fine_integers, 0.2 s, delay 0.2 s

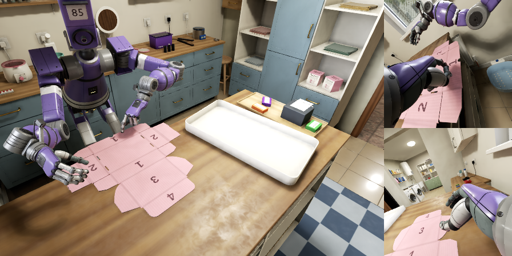R 720 -246 135, 35 79 -51, 94 -29 19, 46, tips 15 16 124, 21 77 125, 4 79 125, -12 78 122. L 467 43 24, 6 -12 -99, -41 90 -14, 0, tips 33 -78 94, 29 -110 121, 6 -40 64, -10 -38 59. Base. Camera 1333 -301 685, -62 51 -60, 62 78 3
72033,-24627,13462,-18522,-15208,-12201,4633,1526,1644,12424,2062,7688,12522,440,7865,12523,-1236,7802,12194,46678,4278,2410,-6494,30329,-2057,0,3308,-7804,9430,2914,-10972,12111,561,-3977,6371,-953,-3766,5910,0,0,0

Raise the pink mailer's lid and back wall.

73169,-24388,12852,-18736,-11599,-11662,3958,1530,2222,12374,2071,7345,12523,431,7493,12522,-1238,7725,12190,46634,4215,2365,-6494,30331,-2062,0,3329,-7813,9432,2912,-10991,12104,564,-3979,6363,-953,-3764,5905,-11,10,0
